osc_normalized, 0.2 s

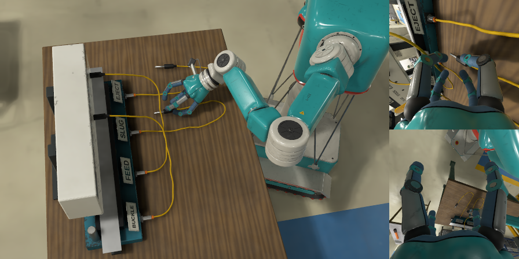R 290 12 337, 0 0 -100, 0 100 0, 126, tips 0 -73 123, 72 0 123, 0 72 123, -72 0 123. L 471 434 39, 67 38 -64, -5 -83 -55, 36, tips 0 25 123, 24 0 123, 0 -24 123, -25 0 123. Camera 293 1124 1131, 7 -50 -87, -97 -24 6

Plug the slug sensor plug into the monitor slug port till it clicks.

[0.000, 0.000, 0.000, 0.000, 0.000, 0.000, -1.00, 0.000, 0.000, 0.000, 0.000, 0.000, 0.000, 0.000, 0.000, 0.000, 0.000, 0.000, 0.000, 0.023, 0.009, -0.057, 0.000, 0.000, 0.000, 0.44, 0.000, 0.000, 0.000, 0.000, 0.000, 0.000, 0.000, 0.000, 0.000, 0.000, 0.000, 0.000]
